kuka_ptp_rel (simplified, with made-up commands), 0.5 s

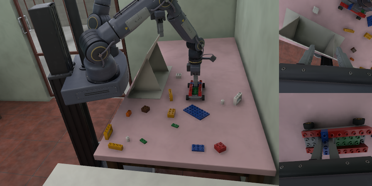R joints -18 70 -11 80 -15 36 46, 528 -68 792, 0 0 -100, -33 -94 0, 14. L joints -34 24 -4 108 -18 59 41, 380 61 1057, 0 0 -100, 0 -100 0, 53. Torso joints 574. Base. Camera 198 -1153 1417, 2 87 -50, 99 -10 -14

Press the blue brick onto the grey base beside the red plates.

R: PTP_REL {A1 -0.03, A2 -0.24, A3 0.06, A4 0.19, A5 0.04, A6 0.09, A7 -0.02}
R: GRIP(29.5)
